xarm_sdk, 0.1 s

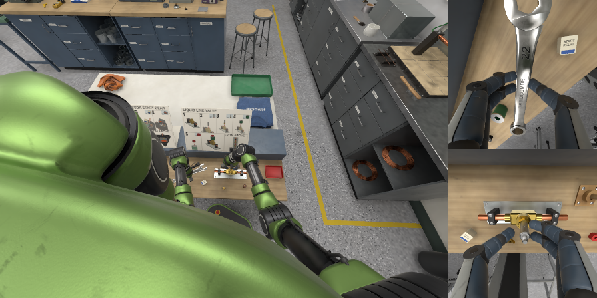R 395 151 906, 0 -1 -100, 53 -85 1, 24, tips 0 -21 145, 12 19 146, -12 20 147. L 240 371 874, 9 13 -99, -58 -80 -16, 16, tips 0 18 145, 12 -16 145, -12 -16 146. Base. Head 29 63. Camera 88 32 1817, 40 22 -89, 48 -88 0
right.set_servo_cartesian([394.6, 150.9, 906.2, 179.4, 0.5, 32.1])
right.set_gripper_position(163)
right.move_thumb(0.0, -21.4, 145.3)
right.move_index(11.5, 19.4, 146.1)
right.move_middle(-11.5, 20.4, 146.7)
left.set_servo_cartesian([239.9, 371.1, 873.9, -170.9, 0.6, -35.9])
left.set_gripper_position(111)
left.move_thumb(0.0, 17.6, 145.2)
left.move_index(11.5, -16.3, 145.3)
left.move_middle(-11.5, -15.7, 145.8)
base.move(0.0, 0.0, 0.0)
head.move(28.5, 63.1)

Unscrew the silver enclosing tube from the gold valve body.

right.set_servo_cartesian([395.1, 150.7, 905.9, 180.0, -0.1, -3.4])
right.set_gripper_position(150)
right.move_thumb(0.0, -18.6, 145.7)
right.move_index(11.5, 17.5, 146.6)
right.move_middle(-11.5, 17.9, 146.8)
left.set_servo_cartesian([239.9, 371.1, 874.6, -170.8, 0.6, -35.9])
left.set_gripper_position(12)
left.move_thumb(0.0, -10.7, 130.8)
left.move_index(11.5, 5.0, 136.1)
left.move_middle(-11.5, 8.4, 133.8)
base.move(0.0, -0.1, 0.0)
